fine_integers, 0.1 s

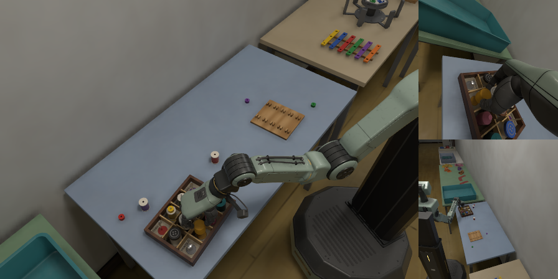R 785 -76 86, 0 0 -100, 96 -28 0, 17, tips 20 32 149, 20 80 150, 8 54 76, -13 51 67. Base. Camera 916 355 1025, -25 -59 -77, -90 43 -4
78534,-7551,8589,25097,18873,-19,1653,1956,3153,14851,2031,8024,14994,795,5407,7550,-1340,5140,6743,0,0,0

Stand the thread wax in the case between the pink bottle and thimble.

78482,-7616,6476,25034,18823,109,117,2049,4122,14652,2160,7082,14792,797,5329,7614,-1335,5058,6793,0,2,5
